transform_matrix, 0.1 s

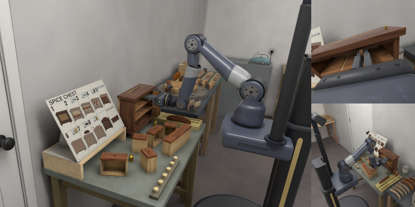R 640 -68 206, 100 -2 0, -2 -100 0, 8. Base. Camera 106 1233 685, 32 -88 -35, -93 -36 5
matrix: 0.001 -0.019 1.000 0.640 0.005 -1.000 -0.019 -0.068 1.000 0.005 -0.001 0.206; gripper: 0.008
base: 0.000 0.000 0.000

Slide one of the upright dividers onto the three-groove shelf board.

matrix: 0.000 -0.021 1.000 0.652 0.005 -1.000 -0.021 -0.069 1.000 0.005 0.000 0.207; gripper: 0.000
